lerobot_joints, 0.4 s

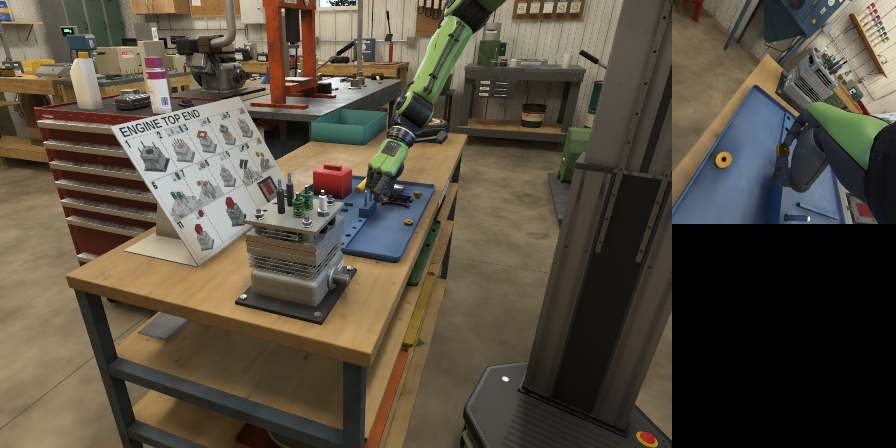R joints -44 49 87 -4 38, 239 -476 883, 8 -19 -98, 99 10 6, 7, tips 18 31 107, 18 61 108, 6 45 64, -10 42 58. Torso joints 924. Base. Camera 1035 -26 1240, -74 -53 -42, -59 81 -1
{"j1.pos": -43.7, "j2.pos": 49.5, "j3.pos": 86.6, "j4.pos": -3.7, "j5.pos": 38.2, "grip.pos": 8, "thumb_x.pos": 17.8, "thumb_y.pos": 30.6, "thumb_z.pos": 106.9, "index_x.pos": 18.2, "index_y.pos": 61.4, "index_z.pos": 108.3, "middle_x.pos": 6.3, "middle_y.pos": 44.6, "middle_z.pos": 64.3, "ring_x.pos": -10.1, "ring_y.pos": 42.1, "ring_z.pos": 57.8, "t1.pos": 923.5, "forward.pos": 0.0, "left.pos": 0.0, "turn_left.pos": 0.0}

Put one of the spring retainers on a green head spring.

{"j1.pos": -45.6, "j2.pos": 52.1, "j3.pos": 87.6, "j4.pos": -2.0, "j5.pos": 39.5, "grip.pos": 0, "thumb_x.pos": 17.8, "thumb_y.pos": 32.5, "thumb_z.pos": 105.1, "index_x.pos": 19.0, "index_y.pos": 56.4, "index_z.pos": 106.2, "middle_x.pos": 6.3, "middle_y.pos": 44.6, "middle_z.pos": 64.2, "ring_x.pos": -10.0, "ring_y.pos": 41.7, "ring_z.pos": 58.1, "t1.pos": 923.5, "forward.pos": 0.0, "left.pos": 0.0, "turn_left.pos": 0.0}
